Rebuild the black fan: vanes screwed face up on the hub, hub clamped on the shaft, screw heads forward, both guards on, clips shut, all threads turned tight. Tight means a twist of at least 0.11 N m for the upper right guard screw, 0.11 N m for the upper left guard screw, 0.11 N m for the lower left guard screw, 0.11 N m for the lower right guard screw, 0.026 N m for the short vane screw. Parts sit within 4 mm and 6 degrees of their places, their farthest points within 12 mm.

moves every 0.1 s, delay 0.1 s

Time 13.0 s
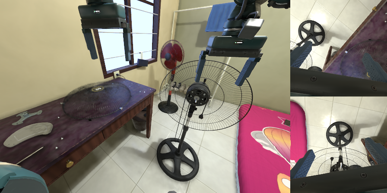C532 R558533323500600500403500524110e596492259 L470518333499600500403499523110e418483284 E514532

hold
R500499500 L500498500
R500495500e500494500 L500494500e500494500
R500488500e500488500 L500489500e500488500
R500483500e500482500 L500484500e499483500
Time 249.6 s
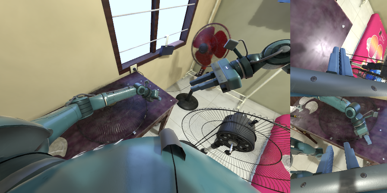C549 R545566320425565515520500598024e629532250 L525638363569569522572440465002e430585306 E511549

L477481491472486480500
L477481491471487482500
L477481491469489484500
R498501501 L476481491468491485500
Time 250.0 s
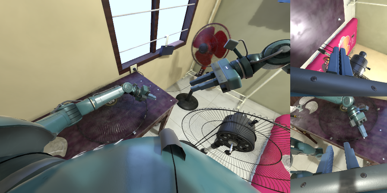C549 R545566320425565515520500598024e629532250 L515630360583554512553416509002e419588299 E511549

R490506506 L476481490467493487500
R480512511 L476481490466495488500
R468518517 L475481490465497489500e488495498
R461522522 L475481491464499490500e490494500
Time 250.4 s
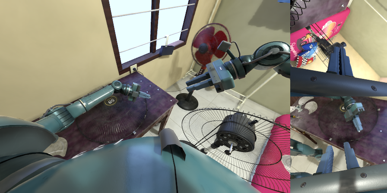C549 R540569322425565515519500598024e627532255 L505622355592540499534423555002e413588295 E511549

R457525524 L475480491464499490500e492495500
R456525525 L475479491464499490500
R456524524 L474479491464499490500
R456525524 L475480492465499490500
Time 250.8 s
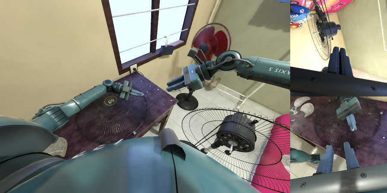C549 R525577330425565514519500598024e617534271 L496614352596524486524453585002e408586294 E511549

R457525525 L480484494471500492500
R457525524e460511532 L485488495478500494500e497505493
R457527522e458512529 L492493497487500496500
R458528518
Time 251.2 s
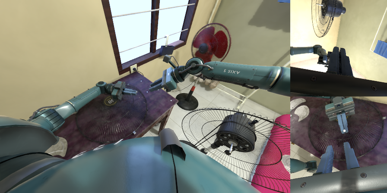C549 R505589342425565514519500598024e601539286 L485606349598502480520496598002e406587291 E511549

R465526512
R475521507
R487512503 L500500500
hold
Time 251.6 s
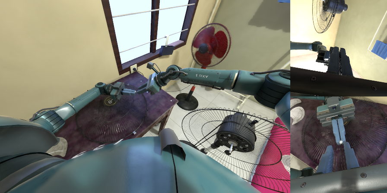C549 R490600347425565514519500598024e587546294 L485606348598500480520500598002e406588291 E511549

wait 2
R500500500
hold
R500500500500500500491
R498502502
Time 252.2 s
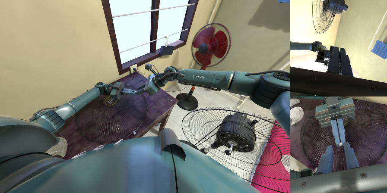C549 R489601347425565515520500598024e586546294 L485606348598500480520500598002e406588291 E511549

R495505504
R493507504
R494506504
R497503503
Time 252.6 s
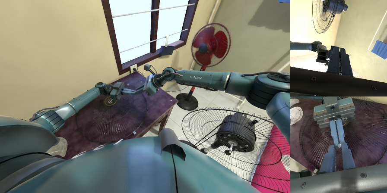C549 R487603349425565515519500598015e584548295 L485606348598500480520500598002e406588291 E511549

hold
R500500500
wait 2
R499501500
R498502501
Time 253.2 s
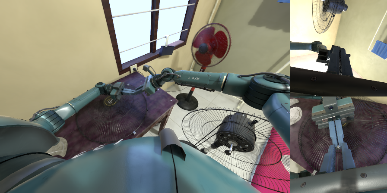C549 R486604349425565515520500598015e583549295 L485606348598500480520500598002e406588291 E511549

R497503501
R497503501
R500500500
hold
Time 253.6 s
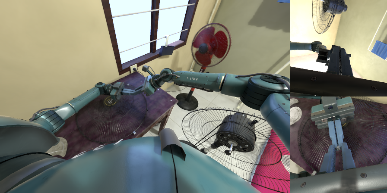C549 R485604350425565515519500598015e582549295 L484606348598500480520500598002e406588291 E511549

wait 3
R500500500
hold
R500499500
R500498500
R501498500
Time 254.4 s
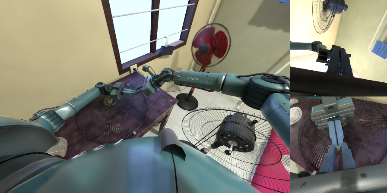C549 R485604349425565515519500598015e582549295 L485606348598500480520500598002e406588291 E511549

hold
hold
hold
R500500500500500500492
hold
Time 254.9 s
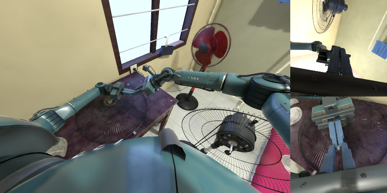C549 R486604349425565515520500598015e582549295 L485606348598500480520500598002e406588291 E511549

hold
R500500500
hold
R500500500500500500497
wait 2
L500500500500500500518
hold
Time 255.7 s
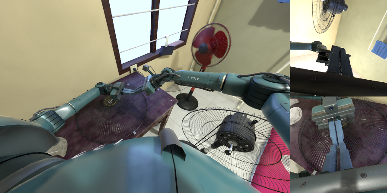C549 R486604349425565515519500598008e582549295 L485606348598500480520500598002e406588291 E511549

hold
hold
hold
hold
B499500504
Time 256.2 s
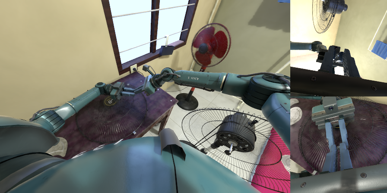C549 R486604349425565515519500598008e582549295 L485606348598500480520500598020e406588291 E511549

B495501517
B490503535
B486504551
B484504558
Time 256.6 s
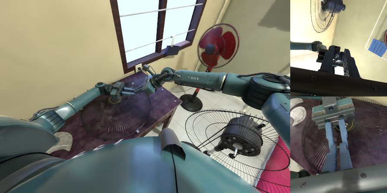C549 R486604349425565515519500598008e584549294 L485606348598500480520500598020e407588293 E511549

B485504554
B489503542
B494501523
B498501509
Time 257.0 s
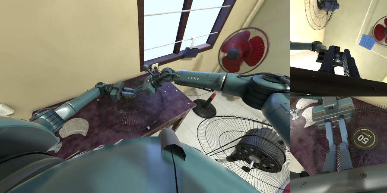C549 R486603349425565515519500598008e584549295 L485606348598500480520500598020e407588292 E512549

B500504507
B500507515
B500511526
B499515535
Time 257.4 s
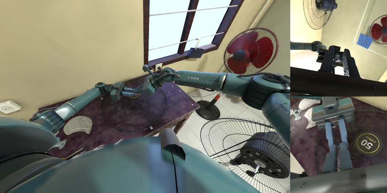C549 R486604349425565515519500598008e584549294 L485606348598500480520500598020e407588291 E511549

B498519543
B498522549
B497525557
B497527562
